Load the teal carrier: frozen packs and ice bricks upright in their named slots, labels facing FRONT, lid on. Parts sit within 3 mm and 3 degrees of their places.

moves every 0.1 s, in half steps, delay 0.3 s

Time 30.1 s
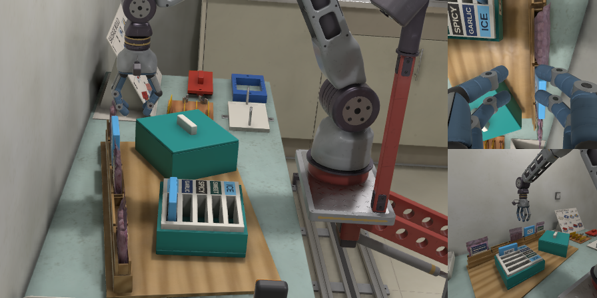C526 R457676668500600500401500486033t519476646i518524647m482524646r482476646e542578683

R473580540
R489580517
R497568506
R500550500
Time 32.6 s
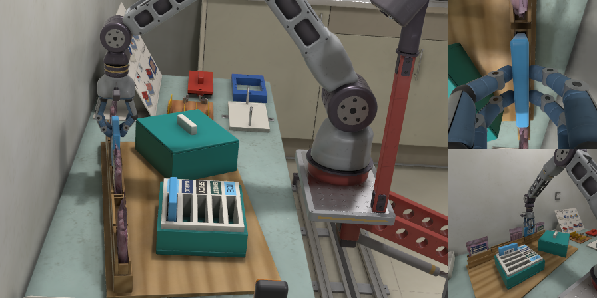C526 R445701686500600500401500483013t519485646i518513646m482513646r482484646e526588688

R500478500
R500454500
R500418500
R500390500
R502370500
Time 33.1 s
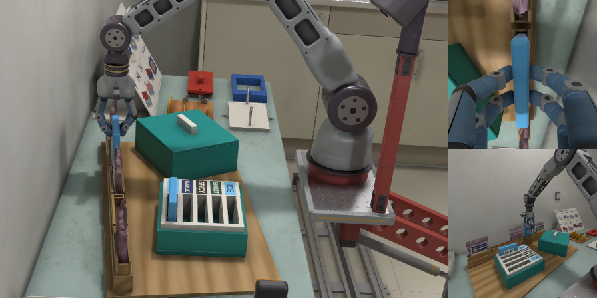C526 R445698686500600500401500483012t519485646i518513646m482513646r482485646e528587688

R507372495
R533390471
R563414445500502500500
R587442427500504498500
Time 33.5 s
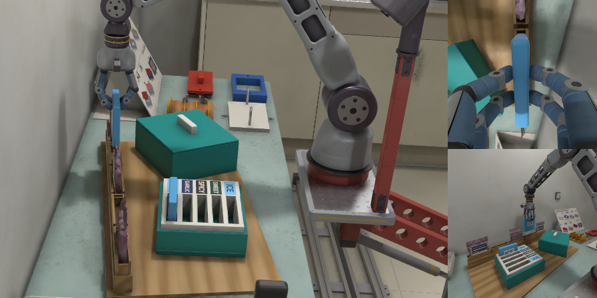C526 R445672686499600500401499483012t519485646i518513646m482513646r482485646e537581688

R594464420500506498500
R599480415
R601488415500504500500
R601498415500504500500
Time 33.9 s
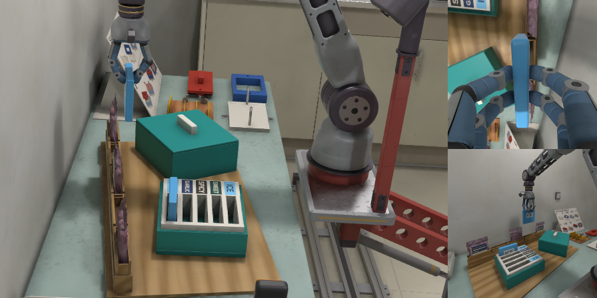C526 R461659672500600500401500486012t519485646i518513646m482513646r482485646e553573684

R601504415498504500500
R599510415498504498500
R597518414498504498500
R597528414500504498500
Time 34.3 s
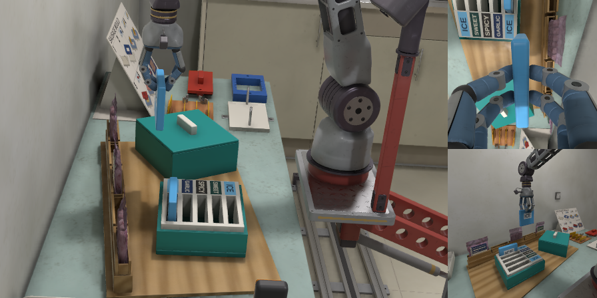C526 R482658654499600501401499489012t519485646i518513646m482513646r482485646e569568682

R596536418500504500500
R592550421498506500500
R587560427
R573574437498504498500
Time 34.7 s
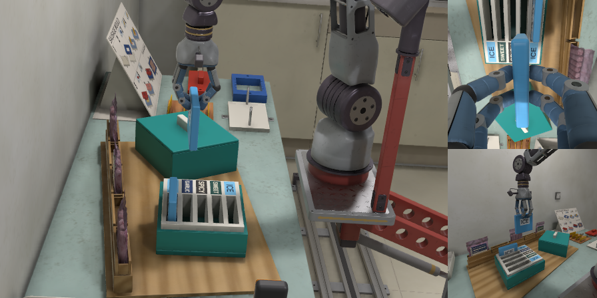C526 R500663639499600501400499491012t519485646i518513646m482513646r482485646e579567682

R557582450
R533582469
R517572482498502500500
R505554493
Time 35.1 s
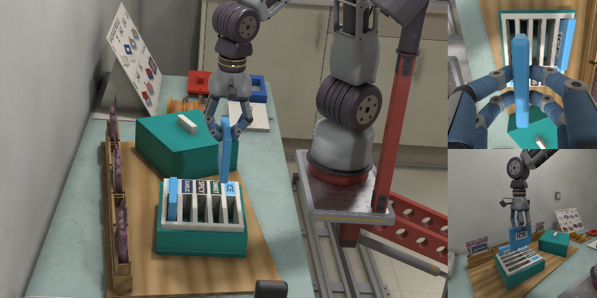C526 R517676624499600501400499494012t519485646i518513646m482513646r482485646e579567678

R502536498
R500516500500500500500
hold
hold
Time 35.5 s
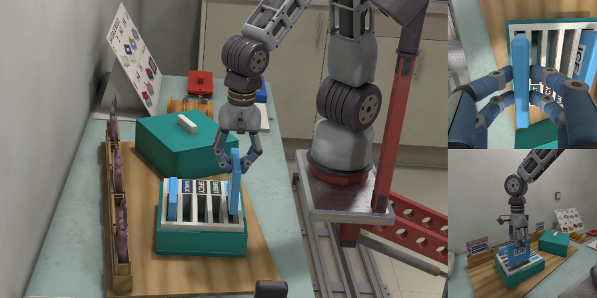C526 R520690621499600500400499495012t519485646i518513646m482513646r482485646e574568673

hold
R502502500
R502506500500498500500
R502514500
R500522500
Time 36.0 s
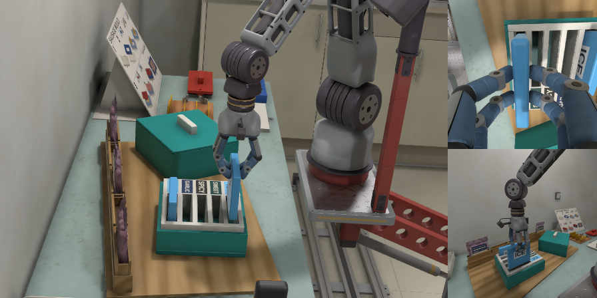C526 R520691621499600500400499495012t519485646i518513646m482513646r482485646e574569672

R500536500
R500546500
R500550500
R500544500
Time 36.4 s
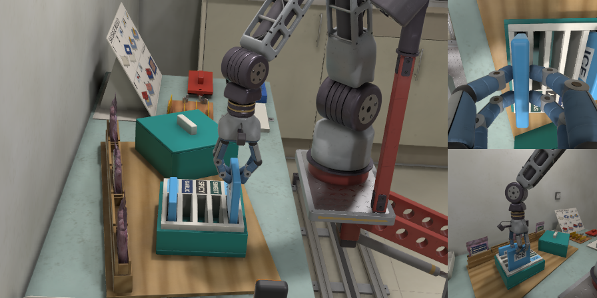C526 R520696621499600500400499494012t519485646i518513646m482513646r482485646e571569670

R500536500
R500526500
R500516500
R500510500
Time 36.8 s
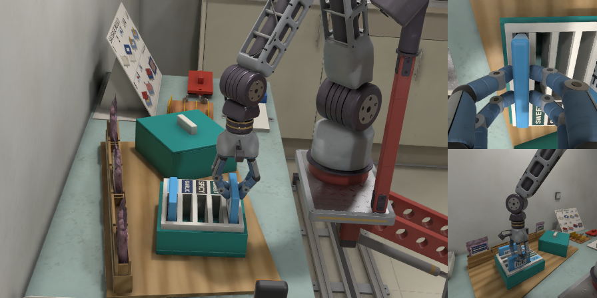C526 R520706621500600500400500494012t519485646i518513646m482513646r482485646e566572665

hold
hold
Rt500516493i500477489m500478490r500523489
R500500500500502500500t500506498i500492497m500492497r500508497
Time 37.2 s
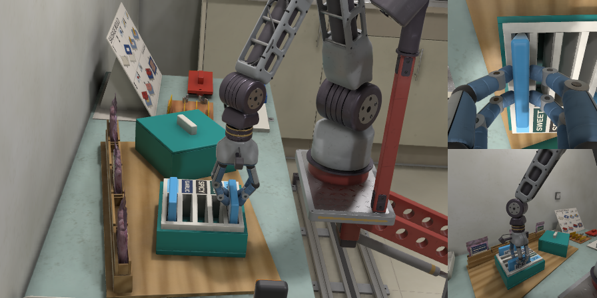C526 R520708621500600500400500494012t519485646i518513646m482513646r482485646e564572663

Rt500499500i500500501m500500501r500500501
Ri500501500m500501500r500499500
hold
R500498500t500500499i500500499m500500499r500499499
R500482500t500498499i500502499m500501499r500498499
R498460502500498500500m500501499
R492428509t500499500i500501500r500499500
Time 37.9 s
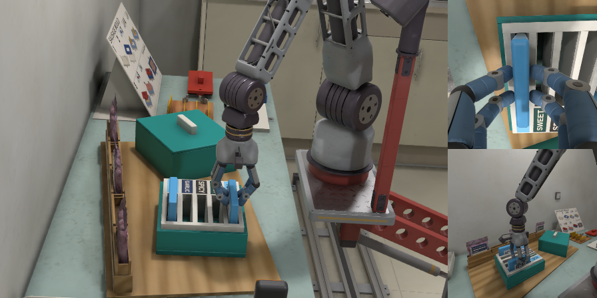C526 R520708621499600500400499495016t519483646i518515647m482515646r482483646e565572663

R482408523m500501500
R464406547500498500500t500500501i500503501m500503501r500500501
R447418568t500499501m500503501r500500501
R434436585500498498500m500503501r500499501
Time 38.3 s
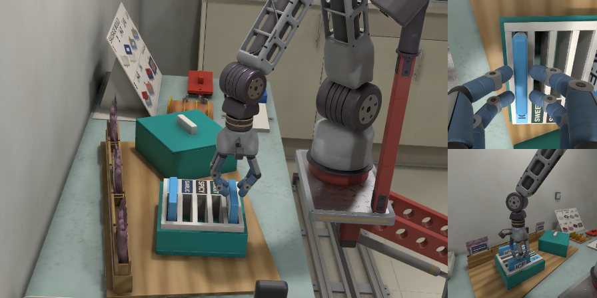C526 R519698622499600500400499494020t519481645i518517646m482516645r482481645e572569671

R429450592502496498500
R424462595502496500500
R422468595502496502500
R421478599
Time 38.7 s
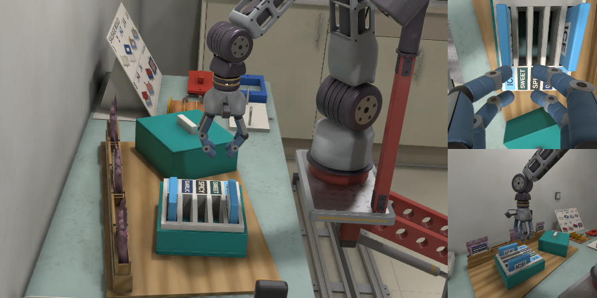C526 R508682637500600499400500493023t519481646i518519647m482519646r482481646e575567680

R421482599502496500500
R421486599
R419490598502496500500
R419494600
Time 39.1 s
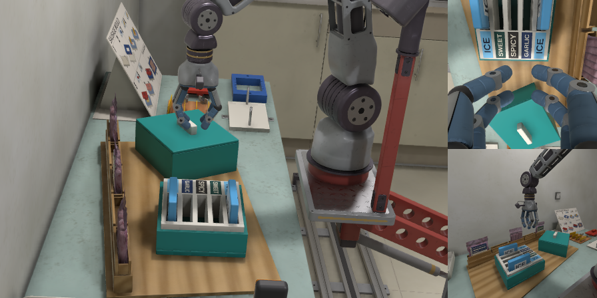C526 R492676657500600499400500491023t519480646i518519647m482520647r482480647e571568683

R419498600502496500500
R421502599
R421504599502496502500
R421510599
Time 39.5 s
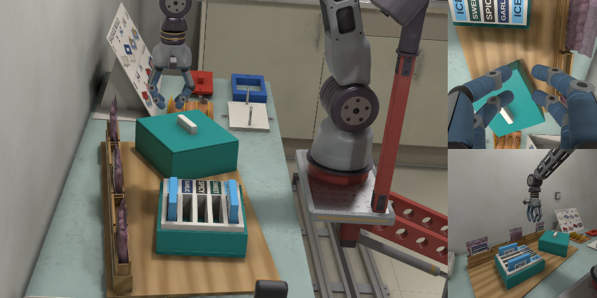C526 R475674678500600500401500488023t519480646i518519647m482520647r482480647e559571687

R421514599500498500500
R421522599500498500500
R424528595502496500500
R432540584
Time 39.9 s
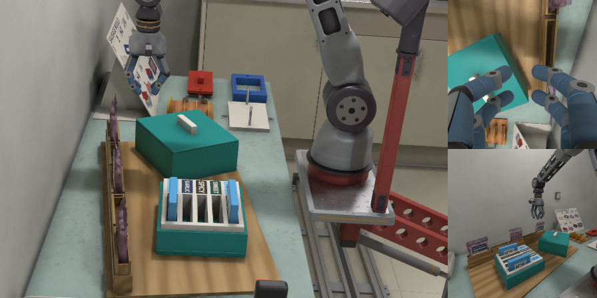C526 R459675699500600500401500486023t519480646i518519647m482520647r482480647e544577694

R442552570
R467562543
R485562518
R497550504
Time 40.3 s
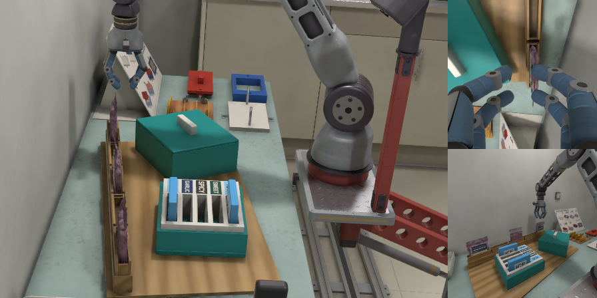C526 R444682718501600500401501484023t519480646i518519647m482520647r482480647e529587702

R500536500
R500516498
R500506498
hold
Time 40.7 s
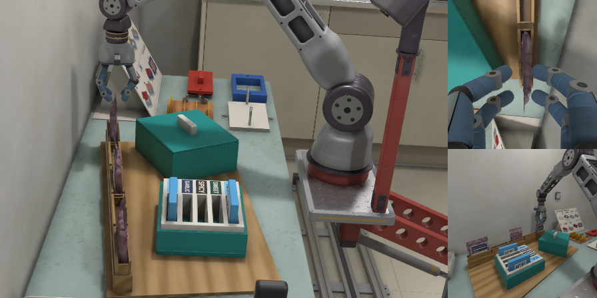C526 R441693722501600500401501484023t519480646i518519647m482520647r482480647e525591704

hold
Rt500501500i500498500m500498500r500502500
Rt500505500i500495500m500495500r500505500
Ri500495500
Rt500505500i500495500m500495500r500505500
Rt500505500i500495500m500495500r500505500
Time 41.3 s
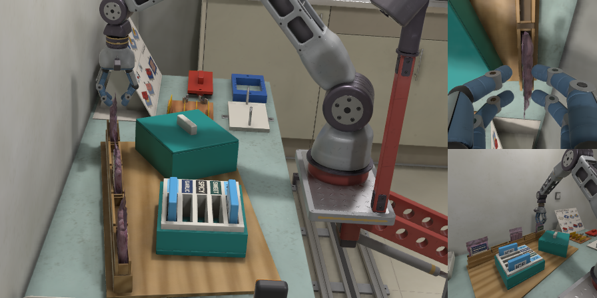C526 R441695721500600500401500484022t519481646i518519647m482519647r482481647e525591704

Rt500505500i500495500m500495500r500505500
Rt500505500i500494500m500495500r500505500
Rt500505500i500494500m500495500r500505500
Rt500505500i500494500m500495500r500505500
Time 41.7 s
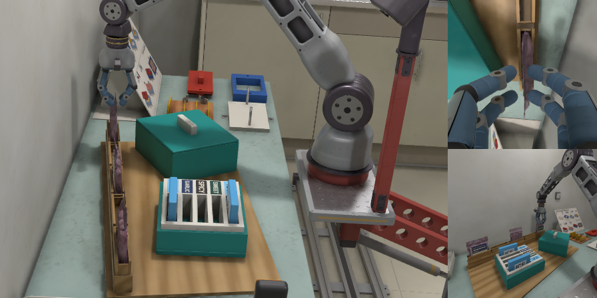C526 R441695721500600500401500484007t519489646i518512647m482512647r482488647e525591704

Rt500504500m500495500r500505500
Rt500505497i500491495m500492496r500508496
Rt500510494i500483490m500484491r500516491
Rt500515491i500477486m500478487r500522487
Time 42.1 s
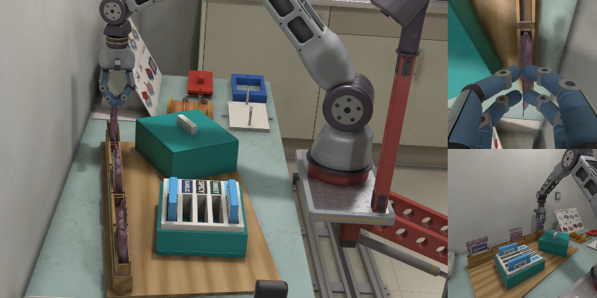C526 R441695721500600500401500484000t519493647i518508648m482508647r482492647e525591704

Rm500480488r500520488
Ri500479488m500480489r500520489
Rt500514493
hold
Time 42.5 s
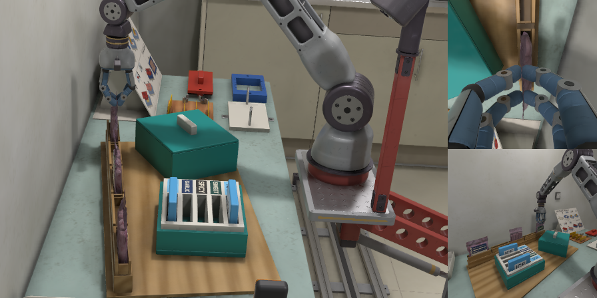C526 R441695721500600500401500484000t519494646i518506646m482506646r482494646e525591704

R500496500
R500480500
R500456500
R503422496500496500500
R506398489500490500500
R524398465500470500500
R540412442500448500500
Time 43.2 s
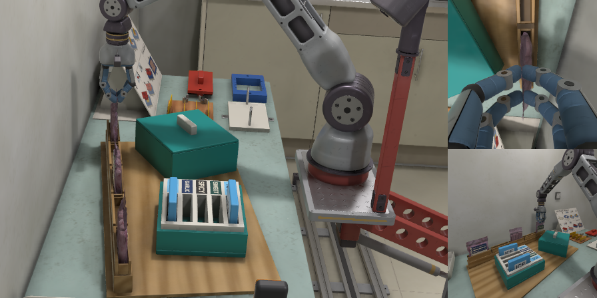C526 R441689721500600500401500484000t519494646i518506646m482506646r482494646e527588703

R552432425500432500500
R555450420498426500500
R560464416498422500500
R561472412500422500500
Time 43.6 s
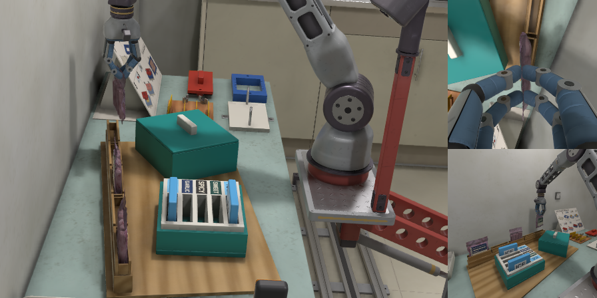C526 R447669713500600501409500458000t519494646i518506646m482506646r482494646e539580697

R561478411500422500500
R561484411498422500500
R563486411498422500500
R563490411500422500500
